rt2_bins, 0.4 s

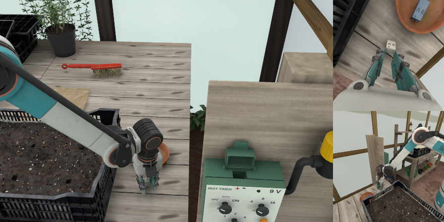R 734 -26 52, 3 12 -99, 97 -26 0, 26. Camera 385 -658 928, 44 65 -62, 83 -56 -1

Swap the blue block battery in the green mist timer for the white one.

0 124 114 112 110 132 128 203
